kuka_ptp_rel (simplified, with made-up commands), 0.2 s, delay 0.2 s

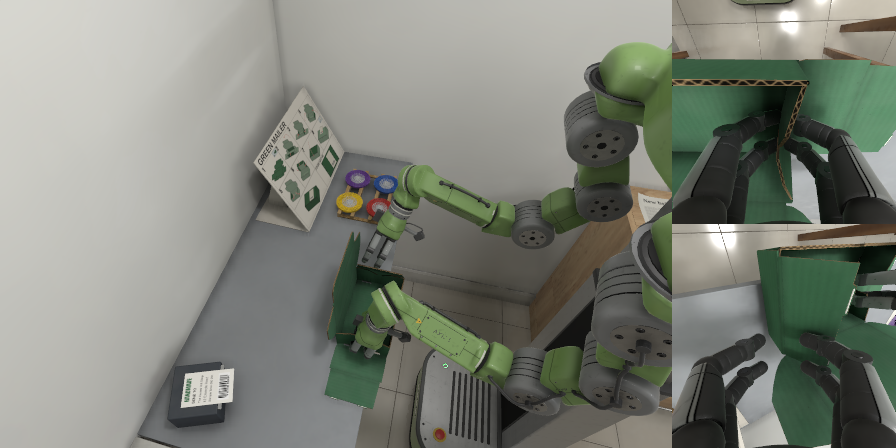R joints 3 -27 47 89 61 -110 -47, 472 -109 104, 31 41 -86, 3 90 44, 37, tips 18 -28 147, 18 25 146, -18 27 147, -18 -28 147. L joints -15 -16 29 90 33 -110 -43, 456 111 20, 23 -1 -97, 5 100 0, 0, tips 18 4 144, 18 -9 144, -18 -8 146, -18 6 146. Torso joints 760. Base. Camera 401 540 1016, 17 -62 -77, -97 -25 -1

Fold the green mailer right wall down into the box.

R: PTP_REL {A1 -8.30, A2 -1.98, A3 -4.27, A4 3.85, A5 -16.99, A6 12.25, A7 1.79}
R: GRIP(42.0)
R: SET_index({index_x 0.0, index_y 1.3, index_z 0.6})
